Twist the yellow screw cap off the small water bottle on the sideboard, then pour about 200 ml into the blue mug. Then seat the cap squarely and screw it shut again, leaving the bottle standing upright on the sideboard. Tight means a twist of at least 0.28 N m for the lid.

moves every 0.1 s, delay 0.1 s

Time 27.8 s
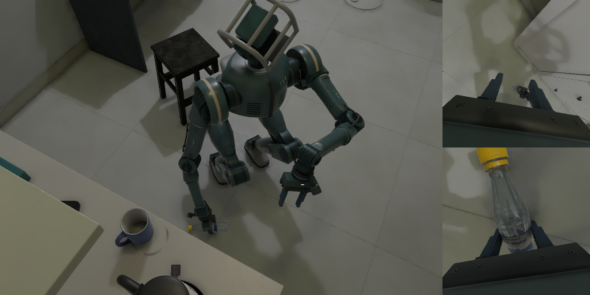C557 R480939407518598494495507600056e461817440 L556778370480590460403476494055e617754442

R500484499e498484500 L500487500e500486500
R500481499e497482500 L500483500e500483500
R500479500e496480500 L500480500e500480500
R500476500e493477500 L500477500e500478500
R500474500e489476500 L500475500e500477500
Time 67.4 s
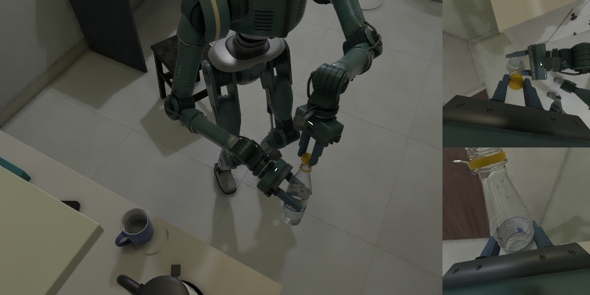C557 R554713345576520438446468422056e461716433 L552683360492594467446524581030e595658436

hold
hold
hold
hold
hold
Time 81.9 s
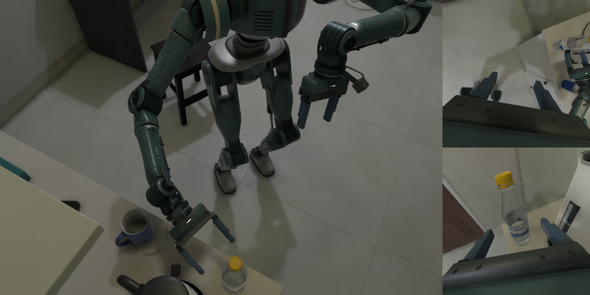C557 R495713308567534434430500428099e439693417 L557672380492594466412477457077e619637443

done
